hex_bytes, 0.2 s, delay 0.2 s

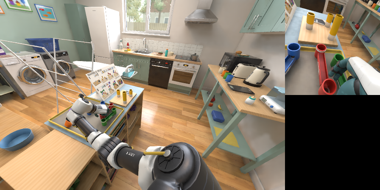R -286 554 534, -17 96 21, 78 0 63, 47, tips 15 15 124, 24 78 125, 6 78 125, -10 40 66, -22 39 59. Base. Head -57 31. Camera 1419, 3 56 83, 100 -6 0

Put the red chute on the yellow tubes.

8008008008008008008708008248058017E280B8007E0800800800800800800800800800800800800
